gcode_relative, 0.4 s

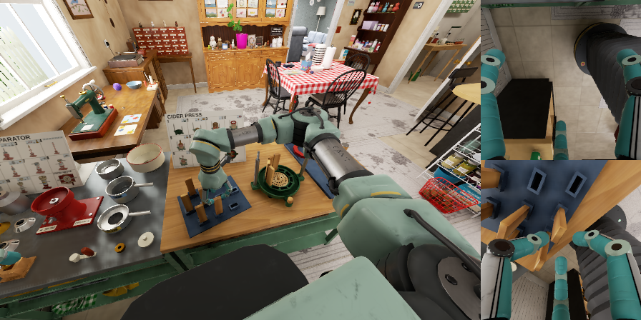R 455 -72 164, 0 -1 -100, -99 -12 0, 36, tips 0 -26 147, 22 13 147, -22 13 147. L 293 380 363, 0 0 -100, 36 -93 0, 142, tips 0 82 147, 71 -41 147, -71 -41 147. Base. Head -22 43. Camera 102 -29 669, 68 -27 -69, -37 -93 0

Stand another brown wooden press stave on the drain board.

T1 G91 G1 X-0.8 Y-3.0 Z-29.3 A0.4 B-0.1 C-0.5 S36.3
